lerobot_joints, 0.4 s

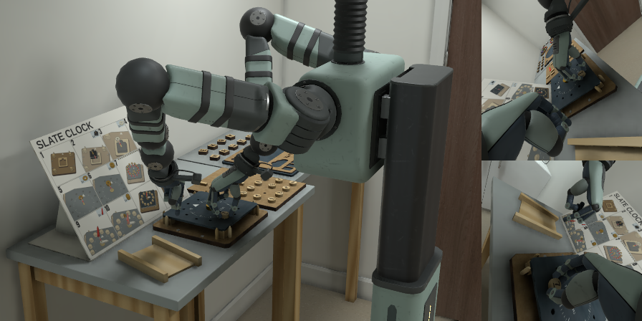R joints 115 -6 43 131 35 45 -2, 346 10 55, 0 0 -100, 84 54 0, 15, tips 13 25 105, 20 52 105, 5 53 105, -8 35 49. L joints 122 48 31 125 14 -1 -94, 397 143 97, 1 0 -100, -34 94 0, 0, tips 18 -37 67, 14 -41 105, 5 -36 62, -8 -34 55. Torso joints 770. Base. Camera -424 1337 741, 45 -83 -34, -88 -48 0
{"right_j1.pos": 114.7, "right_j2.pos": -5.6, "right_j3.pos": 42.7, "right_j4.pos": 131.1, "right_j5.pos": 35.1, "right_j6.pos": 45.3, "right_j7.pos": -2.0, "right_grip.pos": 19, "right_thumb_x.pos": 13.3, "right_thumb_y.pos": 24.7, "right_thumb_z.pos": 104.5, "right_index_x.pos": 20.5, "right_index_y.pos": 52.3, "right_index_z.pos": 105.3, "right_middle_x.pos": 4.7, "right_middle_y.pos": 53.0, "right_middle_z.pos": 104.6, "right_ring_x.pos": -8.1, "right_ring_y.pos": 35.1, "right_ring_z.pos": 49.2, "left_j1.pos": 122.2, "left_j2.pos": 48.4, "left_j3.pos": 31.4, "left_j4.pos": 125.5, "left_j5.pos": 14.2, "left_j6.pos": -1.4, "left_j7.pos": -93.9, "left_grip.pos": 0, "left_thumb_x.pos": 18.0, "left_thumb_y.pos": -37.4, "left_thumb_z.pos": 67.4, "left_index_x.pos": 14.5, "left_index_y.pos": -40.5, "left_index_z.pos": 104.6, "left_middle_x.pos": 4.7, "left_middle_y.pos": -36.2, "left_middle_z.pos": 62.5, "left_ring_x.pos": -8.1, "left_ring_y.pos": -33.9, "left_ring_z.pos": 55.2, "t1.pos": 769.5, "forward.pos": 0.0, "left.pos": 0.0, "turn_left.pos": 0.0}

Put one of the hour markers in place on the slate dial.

{"right_j1.pos": 113.8, "right_j2.pos": -5.0, "right_j3.pos": 41.8, "right_j4.pos": 130.3, "right_j5.pos": 33.0, "right_j6.pos": 45.5, "right_j7.pos": -5.1, "right_grip.pos": 1, "right_thumb_x.pos": 12.8, "right_thumb_y.pos": 31.2, "right_thumb_z.pos": 102.6, "right_index_x.pos": 20.0, "right_index_y.pos": 49.5, "right_index_z.pos": 104.6, "right_middle_x.pos": 5.5, "right_middle_y.pos": 50.2, "right_middle_z.pos": 104.2, "right_ring_x.pos": -8.1, "right_ring_y.pos": 34.6, "right_ring_z.pos": 49.5, "left_j1.pos": 122.1, "left_j2.pos": 48.3, "left_j3.pos": 31.4, "left_j4.pos": 125.4, "left_j5.pos": 14.2, "left_j6.pos": -1.4, "left_j7.pos": -93.9, "left_grip.pos": 0, "left_thumb_x.pos": 18.0, "left_thumb_y.pos": -37.3, "left_thumb_z.pos": 67.3, "left_index_x.pos": 14.4, "left_index_y.pos": -40.4, "left_index_z.pos": 105.3, "left_middle_x.pos": 4.7, "left_middle_y.pos": -36.2, "left_middle_z.pos": 62.4, "left_ring_x.pos": -8.2, "left_ring_y.pos": -33.5, "left_ring_z.pos": 55.6, "t1.pos": 769.6, "forward.pos": -0.1, "left.pos": 0.0, "turn_left.pos": 0.0}
